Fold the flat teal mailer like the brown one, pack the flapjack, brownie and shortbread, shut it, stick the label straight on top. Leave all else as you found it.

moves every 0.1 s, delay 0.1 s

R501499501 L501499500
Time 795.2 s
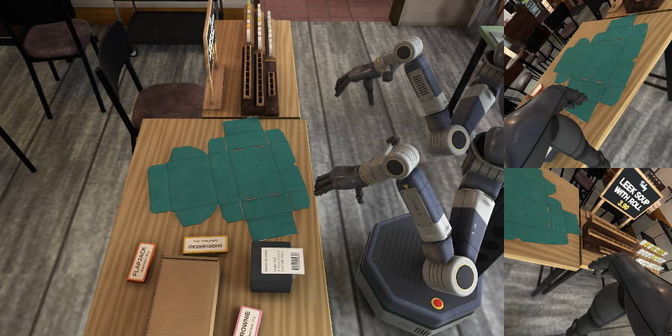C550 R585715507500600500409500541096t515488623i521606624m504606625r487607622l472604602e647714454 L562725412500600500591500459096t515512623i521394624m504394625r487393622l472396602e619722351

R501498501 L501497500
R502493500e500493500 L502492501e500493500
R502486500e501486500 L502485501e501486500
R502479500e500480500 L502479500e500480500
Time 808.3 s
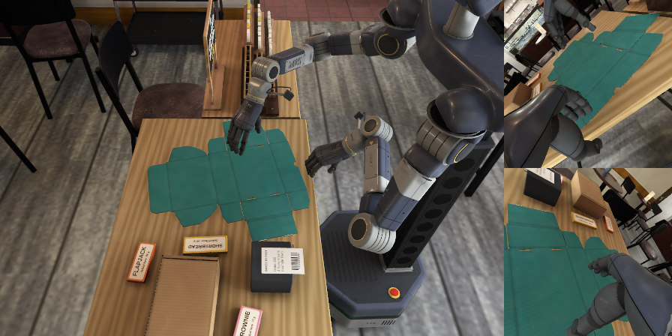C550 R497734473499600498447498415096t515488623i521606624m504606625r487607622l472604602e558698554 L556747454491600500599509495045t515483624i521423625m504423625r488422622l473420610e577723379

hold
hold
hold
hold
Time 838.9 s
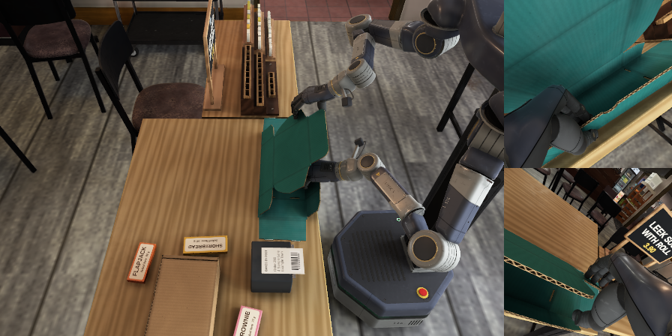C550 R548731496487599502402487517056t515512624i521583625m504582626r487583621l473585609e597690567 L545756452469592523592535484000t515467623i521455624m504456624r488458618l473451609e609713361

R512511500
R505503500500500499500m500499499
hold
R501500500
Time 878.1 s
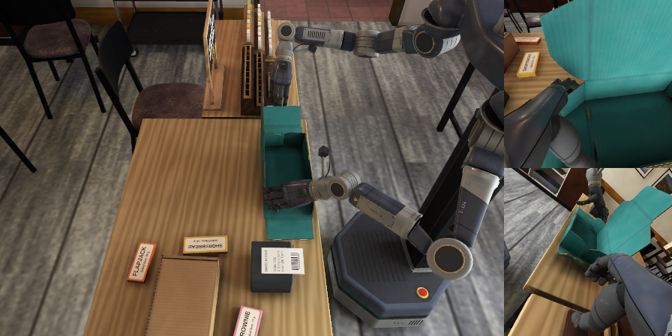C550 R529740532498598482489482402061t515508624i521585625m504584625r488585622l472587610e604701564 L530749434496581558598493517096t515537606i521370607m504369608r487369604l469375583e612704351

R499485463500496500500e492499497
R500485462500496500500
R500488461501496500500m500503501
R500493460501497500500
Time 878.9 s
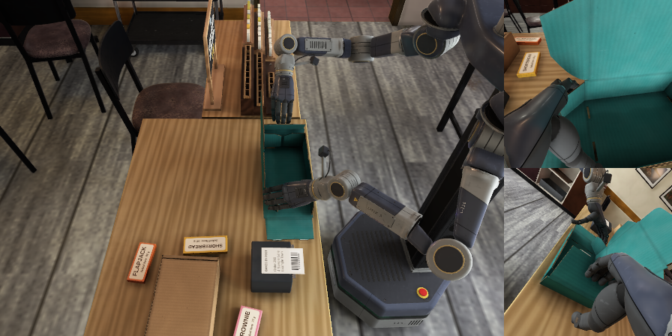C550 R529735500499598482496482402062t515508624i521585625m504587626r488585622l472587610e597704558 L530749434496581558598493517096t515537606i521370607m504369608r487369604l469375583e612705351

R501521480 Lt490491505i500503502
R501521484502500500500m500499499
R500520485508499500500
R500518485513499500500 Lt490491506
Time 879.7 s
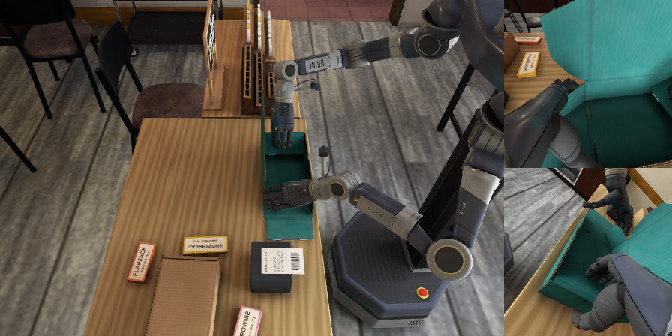C550 R529748489500600503496503400063t515508624i521585625m504587625r488585622l472587610e592704553 L530749434496581558598493517096t515537606i521370607m504369608r487369604l469375583e612705351

R500501501m499499501
hold
Rt500505500i500496500m499500500r500496500l500497500 Li501502502
R500502501502500500500t500506500i500495500m500500499r500495500l500496500 Lt490491506
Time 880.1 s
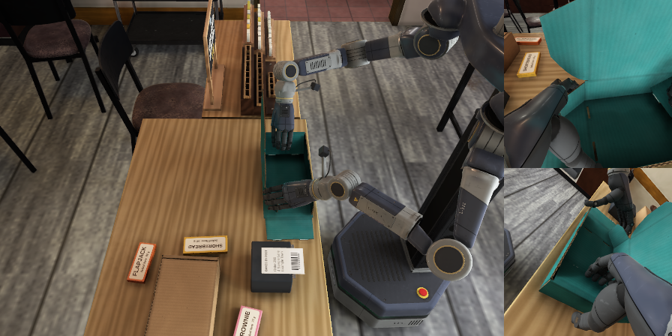C550 R529749489500600503496503400061t515509624i521585625m503587626r488584622l473586610e592704553 L530749434496581558598493517096t515537606i521370607m504369608r487369604l469375583e612705351

R499504501503499500500i500495500r500495500
R499504501503499500500t500504500i500501500m501500500r500495500l500497499
R500504501504499499500t500504500r500501500l500497500
R500504501504499499500t500504500i500502500l500496500
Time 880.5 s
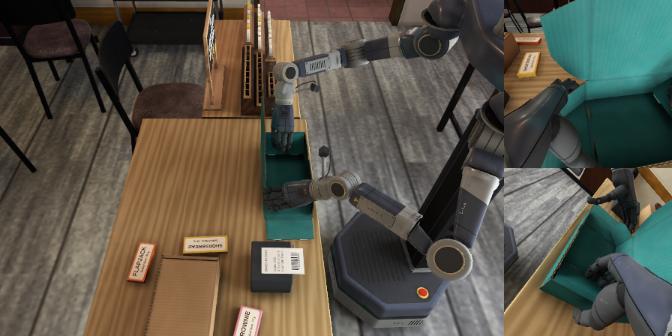C550 R529750490500600508498508400055t515516624i521584625m504587625r488580622l473581609e590703553 L530749434496581558598493517096t515537606i521370607m504369608r487369604l469375583e612705351

R500505501504498500500t500503500l500495500
R499505501503498500500t500503500
R499504501503499500500t500503500l500496500
R500504501504499500500t500503500l500495500
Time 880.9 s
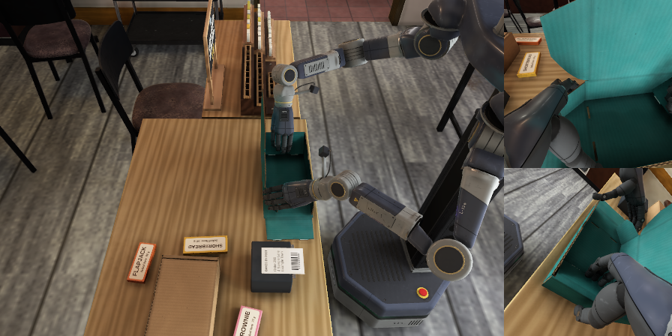C550 R529751490500599513500513401051t515519624i521585625m504587625r488582622l472576609e588702552 L530749434496581558598493517096t515537606i521370607m504369608r487369604l469375583e612705351

R500504500504499500500t500503500l500495500
R499504500504499500500l500495500 Li501503501
R499504501504498500500t500502500l500495500
R500504501503498500500t500499500i500499500l500507500
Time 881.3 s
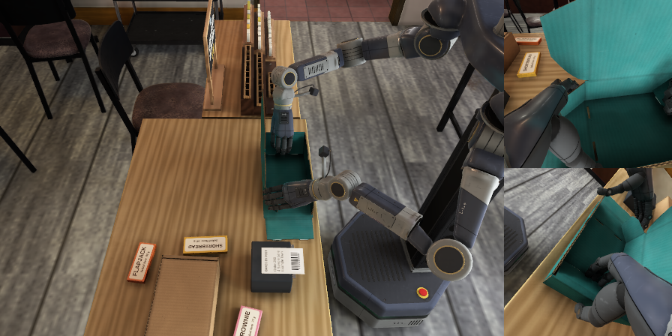C550 R528753490499598519502519402049t515522624i521585625m504587625r488582622l472569609e587701551 L530749434496581558598493517096t515537606i521371607m504369608r487369604l469375583e612705351

R500504501503499500500t500505499i500496500m500498500r500499500l500513500
R500505501504499500500
R500504501504499500500i500496500m500498500l500505500
R500503502502499500500t500503500i500496500m500497500r500499500l500499500
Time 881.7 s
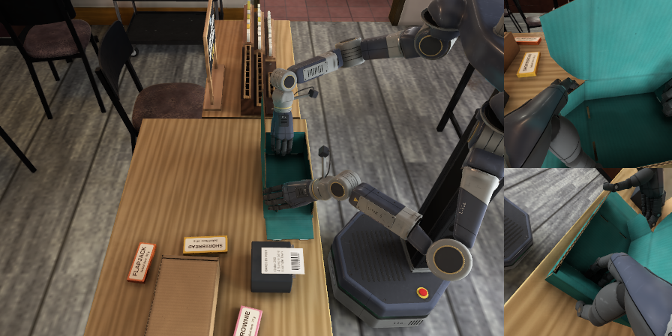C550 R528754491499597524504524403042t516526623i521582625m504585625r488581622l472582609e585700550 L530749434496581558598493517096t515537606i521371607m504369608r487369604l469375583e612705351

R500503503i500496500 Li500502502
R500503505501500500500t500502500
R500502505t500502500i500496500m500498500r500499500l500498500
R500502504501500500500t500502500
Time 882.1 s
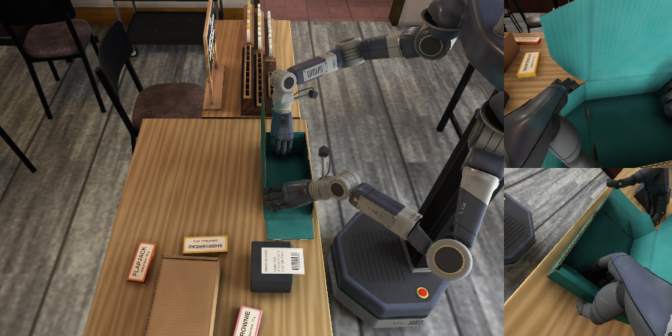C550 R528755492499597525504525403038t516528623i521580625m504583625r488581622l472580609e585700550 L530749434496581558598493517096t515537606i521370607m504369608r487369604l469375583e612705351

R500502504t500502500i500496500m500498500l500498500
R500500505496500500500t500502500i500496500r500499500
R500499505492500500500m500498500l500499500
R500499504494500500500t500501500i500495500l500499500
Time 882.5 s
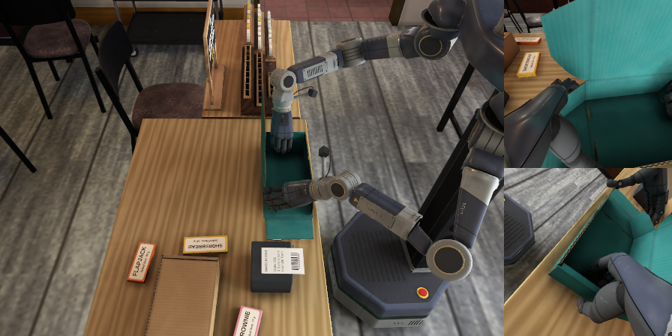C550 R528755493499598521504521402035t516531623i521580625m504581625r488580622l472578609e586701550 L530749434496581558598493517096t515537606i521370607m504369608r487369604l469375583e612705351

R499499503t500501500r500499500
Rl501499500
R500500500i500494499 L500500500500500500500
Rt499501499m500498499r500499500l500499500
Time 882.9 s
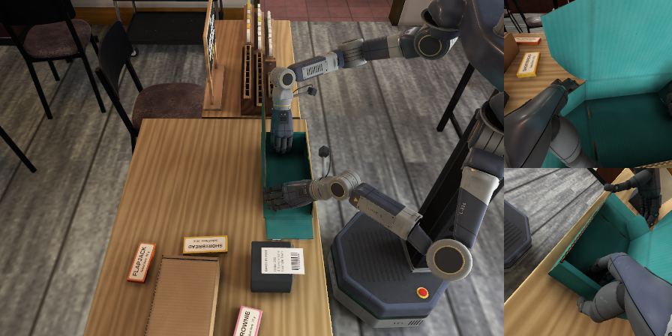C550 R528755493499598518504518402033t516532623i521580626m504581625r488579622l473577609e588702551 L530749434498581558598491517096t512535608i521370607m504369608r487369604l469375583e611704351

Rm500498500l500499500 Li500502502
Rt500501500i499495500m500498500r500499500l500499500 Lt496494503
R501499501r500499500 Lt497494503
Lt498495503
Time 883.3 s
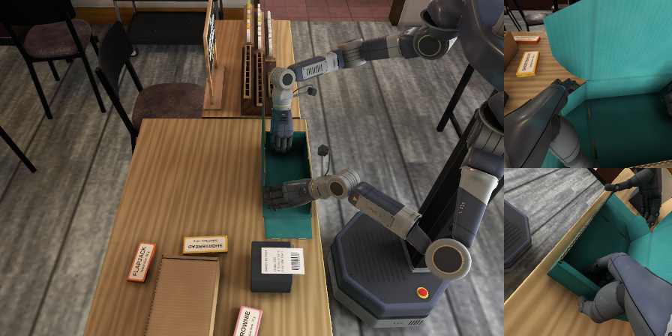C550 R528755493499598518504518402030t516533623i521578625m504578625r488578622l472576609e588702551 L530748435497581558598491517096t510534608i521370607m504369608r487369604l469375583e611704351

R500499502497500500500t500501500r500499500l500499500 Lt499496503
R501498505493500500500i500495500m500499500 Lt500496502
R501498506491500499500t500501500r500499499l500498500 Lt500497502
R501497505490500499500t500501500m500499500r500498499 Lt500497502i500502501
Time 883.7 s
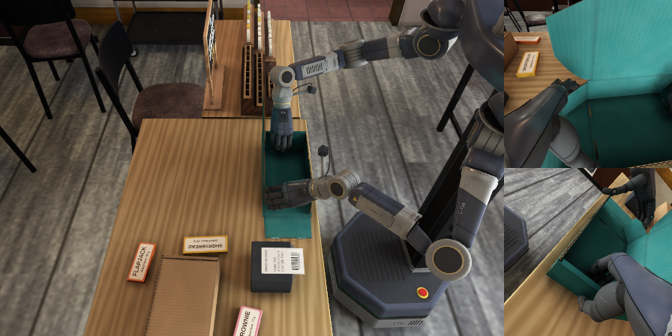C550 R528755494500600509505509401028t516534623i521576626m504577625r488577622l472575609e591704552 L530748435497581558598492517096t513534607i521370608m504369608r487369604l469375583e612705351

R500498505489500500500t500501500i500495499m500499500
R500498504489500500500t500501500m500499500r499500500 Lt500498502i500502500
R500498504490500500500t500502499i500495499m500499500l500499500
R501498504490500500500t500503499i500495499m500498500r500500501 Lt499498501
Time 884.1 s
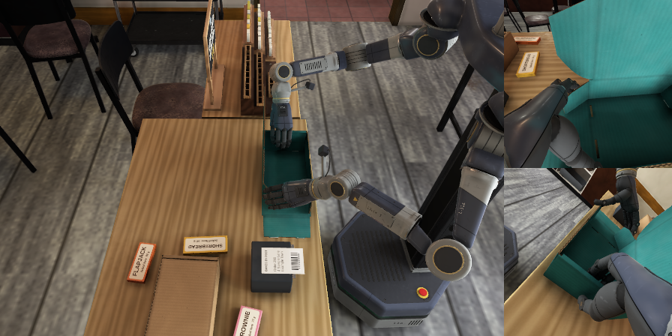C550 R528754495500600493505493400025t516535623i521575625m504576625r487576621l472574609e594707552 L530749435497581558598492517096t515535607i522371607m504369608r487369604l469375583e612705351

R501498504490500499500t500504499i500495499r500499500 Lt499498501i499501500
R501498504490500499500t500504499i500494500 Lt499499501
R500498503493500500500t500505498i500493499m500499499r500498500
R501499501497500500500t500506498m500498499l500499500
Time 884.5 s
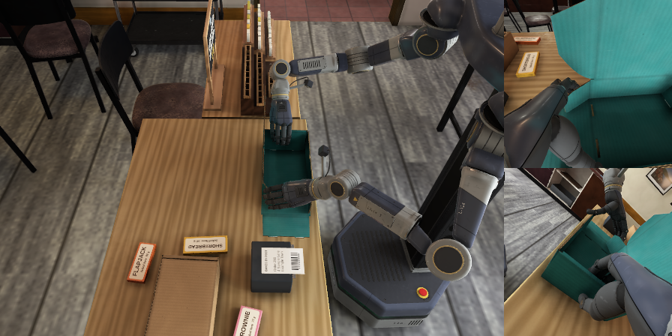C550 R528753496501598480505479402021t516538622i521573626m505574625r487575621l472573609e596709552 L530749435496581558598492517096t515536607i521371607m504369608r487369604l469375583e612705351

Rt500507498i499492498 L500501499i500500501
Rt500507498m500498500r500498500
Rt501508497i500492498 Lt498499501
Rt501509497i500491498m500498500r500498500l500499500
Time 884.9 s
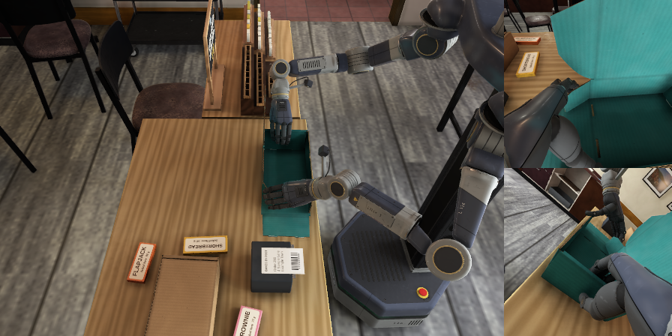C550 R528753496501598479504479402019t516539622i521572625m505573624r487572622l472572609e596710552 L530749435496581558598492517096t515536607i521370607m504369608r487369604l469375583e612705351

Rt501511496i500490498r500498500
R501499500m500498500r500497500
Rt501513495i500489498m500497499
Rt501514495i500488498r500497499 Li501501502
Rt502515494m500496499r500497499l500499500
Rt502516493i499487497 Lt499499500
R501499499501500500500t502518493i499486497m500496499 Li500502501
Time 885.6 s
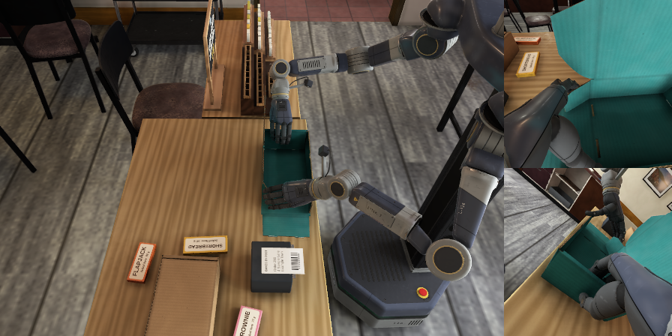C550 R528753496501598479504479402017t516539622i521572625m505571624r487570621l472571609e596709552 L530749435496581558598492517096t515536607i521370607m504369608r487369604l469375583e612705351

R501500497506500501500t502519492i499485496
R501501494512500501500t502520492m500495499l500499500e492491503
R502501492515500501500t502522490i500484496
R502502492516500501500t503524489 Li500502500
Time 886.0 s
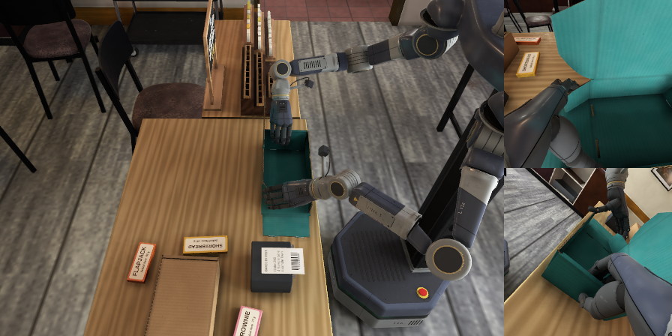C550 R528753495500600491504491400017t516538623i521570625m504570624r487568621l472570609e594706553 L530749435496581558598493517096t515537606i521370607m504369608r487369604l469375583e612705351

R502503491516500500500t503527487
R502505490516500500500t503529486r500497500
R502506490516500500500t503531485 Li501501501
R502506490514499501500t504534483 Lt499498502
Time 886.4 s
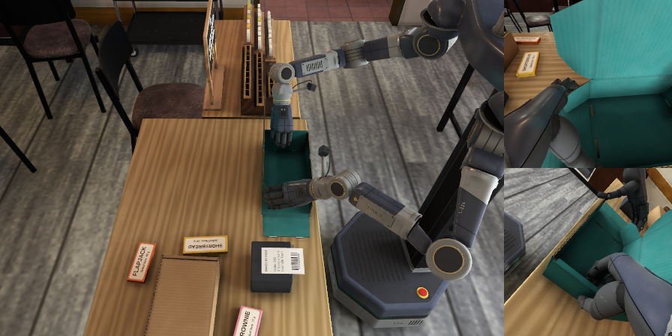C550 R528753494499599514504514401018t516534624i521567624m504568623r487566621l472570609e588702552 L530749435496581558598492517096t515537605i520371607m504369608r487369604l469375583e612705351

R502506494505499500500t504536482r500498500
R502505499496499499500t504537481 Li501501501
R502504501492500499500t504538480i499487497
R502503502491500499500t504538479i499486496m500497499r500499500e508506503
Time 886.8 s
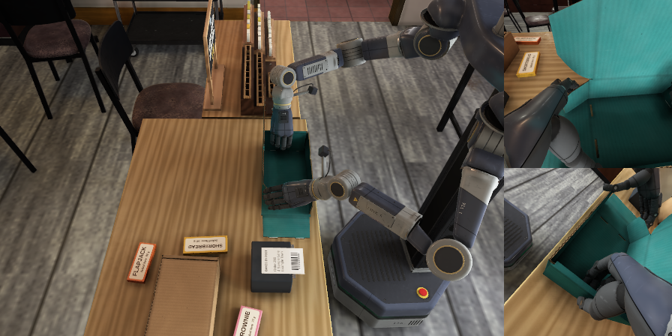C550 R528753493499598518504518402019t516534624i521568624m504568624r487565621l472570609e588702551 L530749434496581558598492517096t515536606i521370607m504369608r487369604l469375583e612705351

R502502502490499500500t504538479i500484496m500496499
R502502502490499500500i500483495r501497499
R502501502490500499500t505537479i500481495m500495499r501496499
R502500502490500499500i499480494m500494498r501495498
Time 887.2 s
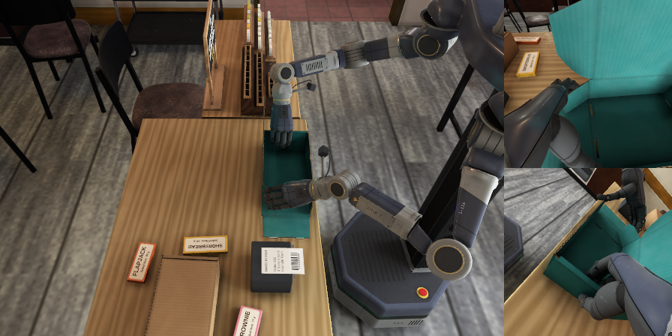C550 R528753494499600504505504400016t516538623i521569625m504569624r487567622l472570609e592705553 L530749434496581558598492517096t515536606i521370607m504369608r487369604l469375583e612705351

R502499502489500499500r500494498 Lt500498502
R501499503489500500500t504532482m500494498r500493498
R502498502489500500500t504529483 Li501501502
R502498502490500500500t505528483i500480493m500493498r501494498l500497500
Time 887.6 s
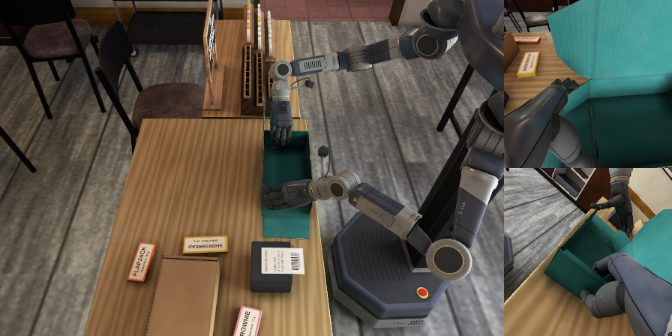C550 R528753496500599486504486401003t515547620i521565624m504566623r487564621l472570609e596709553 L530749434496581558598492517096t514536606i521370607m504369608r487369604l469375583e612705351

R501499500494500500500t505526484r501493498l500496500
R501499499t505526485i499480493 Lt501498501
Rm500494498 Li501502501
hold
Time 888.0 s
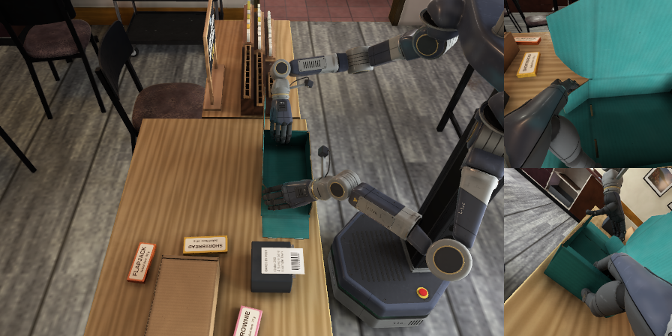C550 R528753496501598480504480402003t516547620i521565625m504565624r488564621l472566610e597709552 L530749434496581558598492517096t515537606i521370607m504369608r487369604l469375583e612705351

R501499499500500500500 Li501503501
R501500497505500500500
R501501495510500500500e493492502
R501501493512500501500e491490502
R502501493512500501500 Lt501497503
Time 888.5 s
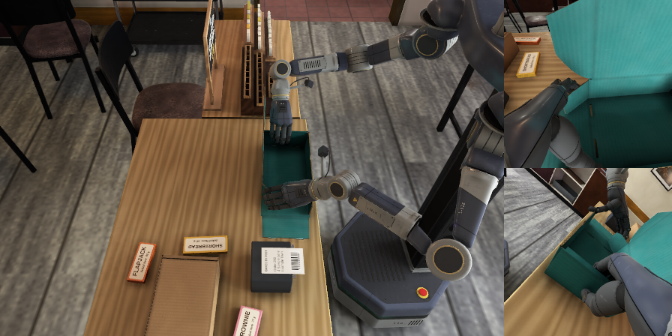C550 R528754496500599490505490401003t516546621i521564625m504564623r488563621l472566609e594707553 L530749434496581558598492517096t515537605i522371607m504369608r487369604l469375583e612705351

R502501492513500500500
R502501492512500500500t504522488i500486495m500497499r500496499 Li500501501
R502502493508500501500t501509496i500496499m500499500r500499500
R502502494504500500500t500500499i500502500m500502500r500502500l500501500
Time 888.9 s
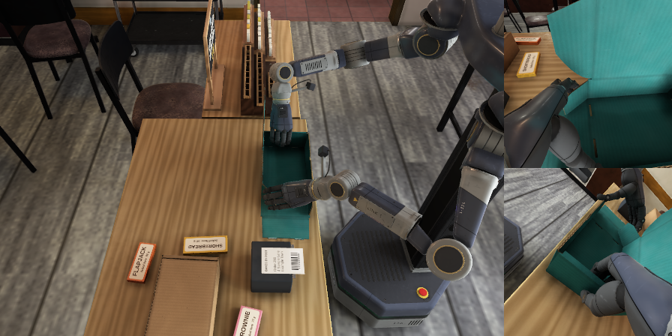C550 R528754495500600506504506400004t516544622i521563624m504563623r488562620l472566609e591704553 L530749434496581558598492517096t515536606i521370607m504369608r487369604l469375583e612705351

Rt500500499i500504500m500503500r500504500l500503500
R502501496501500500500t500500499i500505500m500505500r500505500l500504500
R502500497502500500500t500500499i500505500m500505500r500505500l500505500
Rt500488501i500505501m500506501r500505501l500505500
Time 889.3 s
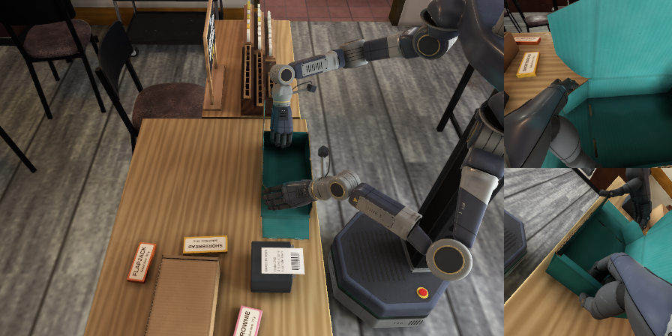C550 R528754494499599511504511401013t515539622i521567624m504566623r488565620l472568609e590703552 L530749434497581558598492517096t515536606i521370607m504369608r487369604l469375583e612705351

R501500498502500500500t500485501i500502501m500503502
R501497498t500485502i500500501m500500502r500502501
R501488500t500494501r500501500l501500500 Lt500498501i500502502
R501478502m500499500
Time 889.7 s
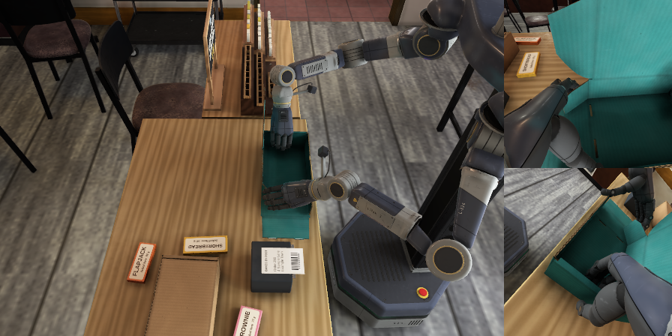C550 R528753493500599514504514401033t515523624i521570625m504571625r488570622l472573609e589702552 L530749434496581558598492517096t516536606i521370607m504369608r487369604l469375583e612705351

R501474502r500501500
R501474501e494487505 Lt499498501
R501474501
R501475502
